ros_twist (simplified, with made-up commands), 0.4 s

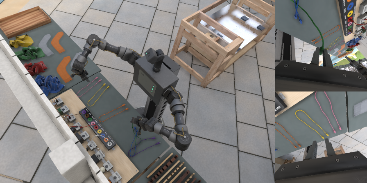R 465 -430 244, -33 6 -94, -17 -98 0, 27. L 386 150 255, -4 -64 -77, 66 -59 46, 13. Base. Camera 923 640 1745, -41 -38 -83, -77 63 9

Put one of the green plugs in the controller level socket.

right_twist: {linear: {x: 0.000, y: 0.000, z: 0.000}, angular: {x: 0.00, y: 0.00, z: 0.00}}
right_gripper: {position: 0.027}
left_twist: {linear: {x: -0.003, y: 0.061, z: 0.224}, angular: {x: -0.40, y: -0.78, z: -0.90}}
left_gripper: {position: 0.000}
cmd_vel: {linear: {x: 0.000, y: 0.000}, angular: {z: 0.000}}
